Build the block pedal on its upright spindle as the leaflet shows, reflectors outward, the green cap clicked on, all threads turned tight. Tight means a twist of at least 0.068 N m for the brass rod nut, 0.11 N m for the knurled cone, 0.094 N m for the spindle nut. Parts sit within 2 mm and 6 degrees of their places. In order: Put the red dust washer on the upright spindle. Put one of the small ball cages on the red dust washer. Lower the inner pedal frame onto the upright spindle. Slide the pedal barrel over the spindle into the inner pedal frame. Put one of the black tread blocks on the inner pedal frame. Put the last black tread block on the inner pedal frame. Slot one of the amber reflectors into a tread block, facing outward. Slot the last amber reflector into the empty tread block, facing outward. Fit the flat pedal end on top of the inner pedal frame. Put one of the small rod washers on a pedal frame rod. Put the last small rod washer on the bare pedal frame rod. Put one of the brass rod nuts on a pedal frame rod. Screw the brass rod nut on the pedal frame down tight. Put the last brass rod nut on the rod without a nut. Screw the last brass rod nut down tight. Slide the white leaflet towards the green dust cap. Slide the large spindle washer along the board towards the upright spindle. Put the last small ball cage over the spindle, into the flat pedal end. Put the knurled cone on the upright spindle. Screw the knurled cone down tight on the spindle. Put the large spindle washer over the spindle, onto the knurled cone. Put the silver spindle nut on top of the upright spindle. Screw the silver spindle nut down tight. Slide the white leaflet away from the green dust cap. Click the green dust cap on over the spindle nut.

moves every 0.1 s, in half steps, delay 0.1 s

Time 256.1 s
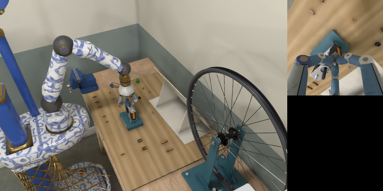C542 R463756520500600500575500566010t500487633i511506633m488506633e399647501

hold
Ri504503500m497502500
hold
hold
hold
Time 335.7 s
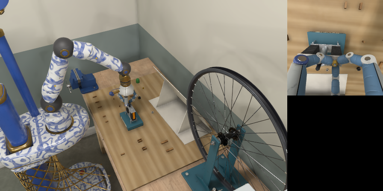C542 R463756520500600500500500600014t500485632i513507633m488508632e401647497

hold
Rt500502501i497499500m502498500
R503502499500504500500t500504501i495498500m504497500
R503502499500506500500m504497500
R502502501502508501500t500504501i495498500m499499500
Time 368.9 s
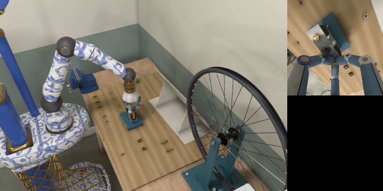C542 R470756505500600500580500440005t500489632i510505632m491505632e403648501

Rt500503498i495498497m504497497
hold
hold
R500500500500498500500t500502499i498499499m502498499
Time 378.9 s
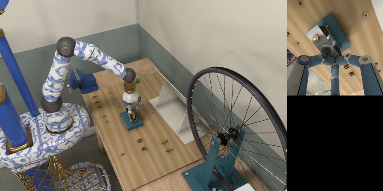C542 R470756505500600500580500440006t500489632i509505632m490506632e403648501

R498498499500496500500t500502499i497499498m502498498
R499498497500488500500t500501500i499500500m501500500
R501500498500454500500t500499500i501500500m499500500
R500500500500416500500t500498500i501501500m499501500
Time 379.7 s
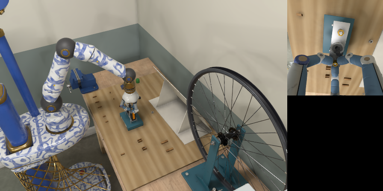C542 R470756505500600500599500516012t500486632i512507632m488507632e403648498

R498498499500436500500
Rt500499501i501501500
R500500500i501501501
hold
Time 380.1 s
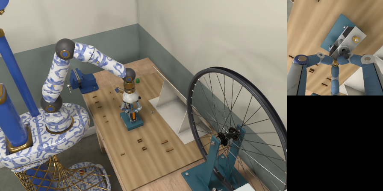C542 R470756505500600500586500551014t500485632i513507632m487508632e403648496

Rt500502501i498499501m502499501
R500500500500504500500t500505500i497498500m504498500
R500500500500506500500i496498500
R500500500500506500500t500505500i496498500m505497500
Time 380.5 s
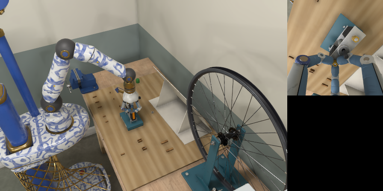C542 R470756505500600500587500550009t500488633i511506632m489507633e403648496

R500500500500514500500t500500499i499500500m501499500
R500500500500546500500t500502498i497498498m503498497
R500500500500582500500t500504496i494497495m506496494
R500500500498600499500t500505496i493496494m507495494
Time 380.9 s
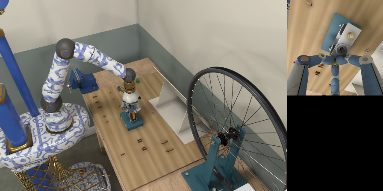C542 R470756505500600500596500528007t500489632i510505633m490506633e403648497

R500500500498604499500t500505497m506496495
R500498500500604500500i494497496m506496496
R500498500500596500500
R500498500500562500500
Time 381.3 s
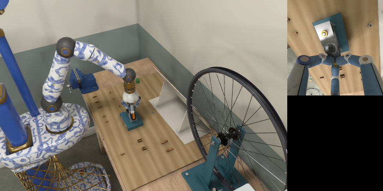C542 R470756505500600500589500455006t500489632i509505632m491506632e403648500

hold
hold
hold
hold
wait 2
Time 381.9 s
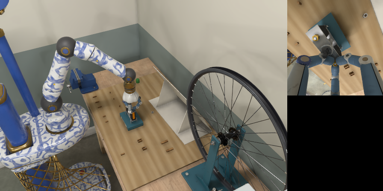C542 R470756505500600500580500440006t500489632i509505632m491506632e403648501

hold
R500498500500498500500t500502499i497499498m503498498
R500498500500488500500t500499500i499500500m501500500
R500498500500452500500i501500500m499500500
R500498500500416500500t500498500i501501500m499501500
R498500499500398500500t500498499i502501499m498501499
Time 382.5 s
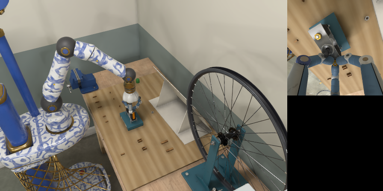C542 R470756505500600500592500460008t500488633i510506632m489506633e403648500

R498500499500396500500t500498499i502501499m498502499
R500500500502394501500
R500500500502400501500t500499500i501500500m499501500
R500500500500438500500
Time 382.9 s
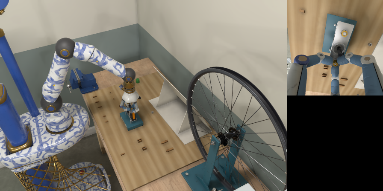C542 R470756505500600500597500526013t500486632i512507632m488508632e403648497

R500500500500476500500t500499501
Ri501501501
hold
hold
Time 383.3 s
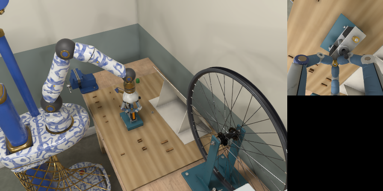C542 R470756505500600500585500552014t500485632i513507632m487508632e403648496

hold
R500500500500504500500t500505500i496498501m503498501
R500500500500506500500
R500500500500508500500t500505500m504497500
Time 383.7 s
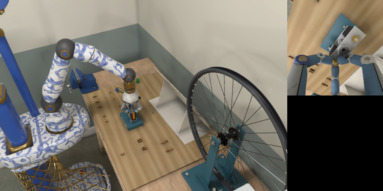C542 R470756505500600500586500550011t500487633i511507633m488507633e403648496

R500500500500514500500m504497500
R500500500500546500500t500501499i497498498m502498498
R499500502500582500500t500503497i494497495m505497496
R499500502498600499500t500505496i492496494m507496494
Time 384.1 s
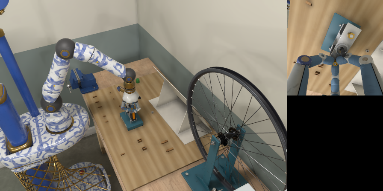C542 R470756505500600500596500528007t500489633i510505633m490506633e403648496

R500498500497604501500
R500498500500604500500m506496495
R501498498500596500500
R500498500500560500500
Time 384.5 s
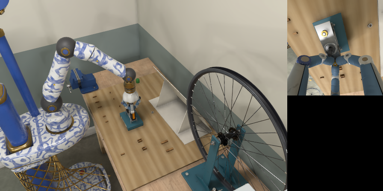C542 R470756505500600500589500455005t500489632i509505632m491506632e403648500

R500500500500524500500
hold
hold
R500498500
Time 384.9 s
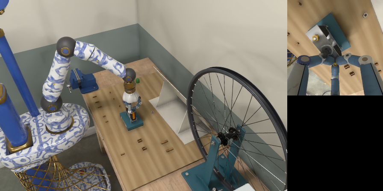C542 R470756505499600500579501439005t500489632i509505632m491506632e403648501

R500498500500498500500t500503498i495498497m504497497
R500498500500496500500t500501499i498499499m501499499
R500498500500488500500t500499500i501500500m499500500
R500498500500454500500t500499500i501501500m499501500
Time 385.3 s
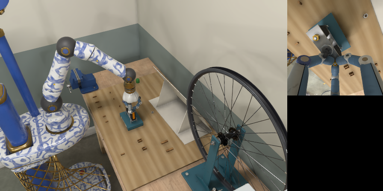C542 R470756505499600500581501441007t500489632i510505633m490506632e403648501

R500500500500416500500t500498500i502501500m499501500
R500500500500396500500t500498499i502501499m498501499
R498500499500394500500t500497499i502501499m498501499
R498500499502394501500t500498500
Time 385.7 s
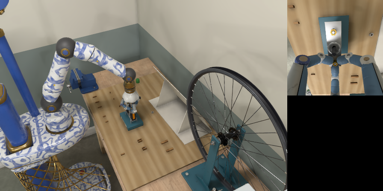C542 R470756505500600500600500497011t500486632i512507632m488507632e403648499

R500500500502402501500
R500500500500438500500i501501501m500500501
R500500500500476500500
hold
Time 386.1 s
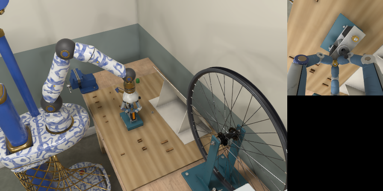C542 R470756505500600500586500551014t500485632i513507632m487508632e403648496

hold
hold
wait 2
Ri501500501
hold
